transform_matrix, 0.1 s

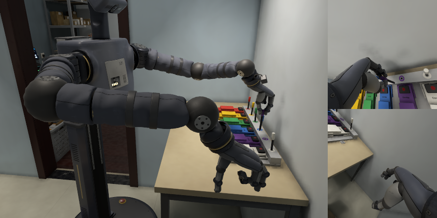R 672 -261 982, 0 -1 -100, 82 57 0, 79, tips 15 0 125, 24 93 126, 6 94 126, -10 40 66, -21 39 60. L 674 304 982, -1 -1 -100, -75 -66 1, 5, tips 15 -35 124, 24 -55 125, 6 -56 125, -10 -40 63, -21 -40 56. Base. Camera 730 -745 1346, -44 83 -34, 89 46 -1
right matrix: -0.573 0.820 0.000 0.672 0.820 0.573 -0.007 -0.261 -0.006 -0.004 -1.000 0.982; gripper: 0.079; thumb: 0.015 0.000 0.125; index: 0.024 0.093 0.126; middle: 0.006 0.094 0.126; ring: -0.010 0.040 0.066; little: -0.021 0.039 0.060
left matrix: 0.657 -0.754 -0.012 0.674 -0.754 -0.657 -0.008 0.304 -0.002 0.014 -1.000 0.982; gripper: 0.005; thumb: 0.015 -0.035 0.124; index: 0.024 -0.055 0.125; middle: 0.006 -0.056 0.125; ring: -0.010 -0.040 0.063; little: -0.021 -0.040 0.056
base: 0.000 0.000 0.000

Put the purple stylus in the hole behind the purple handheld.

right matrix: -0.573 0.820 0.000 0.671 0.819 0.573 -0.006 -0.261 -0.005 -0.003 -1.000 0.982; gripper: 0.080
left matrix: 0.689 -0.725 0.003 0.698 -0.725 -0.689 0.005 0.296 -0.001 -0.005 -1.000 0.982; gripper: 0.000; thumb: 0.016 -0.039 0.123; index: 0.024 -0.054 0.125; middle: 0.006 -0.055 0.125; little: -0.021 -0.039 0.056
